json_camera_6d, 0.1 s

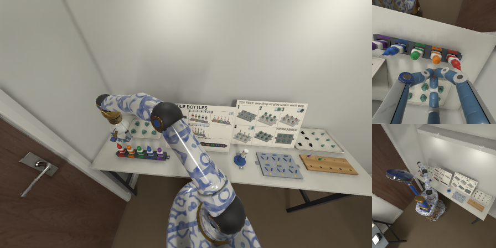R -338 87 704, -1 70 71, -92 -29 27, 3, tips 0 -9 146, 8 4 146, -9 5 145. Base. Camera 1508, 0 -69 -73
{"arm": {"position": [-0.338, 0.087, 0.704], "rotation": [-0.394, 0.654, -0.646, -0.919, -0.286, 0.271], "gripper": 0.003, "thumb": [0.000, -0.009, 0.146], "index": [0.008, 0.004, 0.146], "middle": [-0.009, 0.005, 0.145]}, "base": [0.000, 0.000, 0.000]}

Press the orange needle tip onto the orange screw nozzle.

{"arm": {"position": [-0.339, 0.090, 0.704], "rotation": [-0.394, 0.654, -0.646, -0.919, -0.286, 0.272], "gripper": 0.000, "thumb": [0.000, -0.005, 0.144], "index": [0.003, 0.002, 0.143], "middle": [-0.004, 0.002, 0.142]}, "base": [0.000, 0.000, 0.000]}
